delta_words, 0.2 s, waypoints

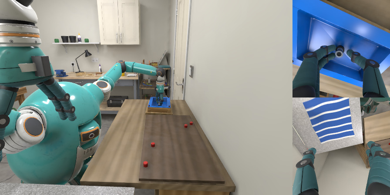R -199 144 260, 0 100 0, 25 0 97, 126, tips 0 -75 146, 12 74 147, -12 74 147. L 103 403 1140, 1 100 8, 21 7 -97, 27, tips 0 22 145, 12 -21 146, -12 -22 146. Base. Camera 454, 0 30 95, 100 0 0

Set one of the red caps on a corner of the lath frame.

R up 1 L left 3 up 27 near 13 open 5t500503500i500498500m500498500 B500500500
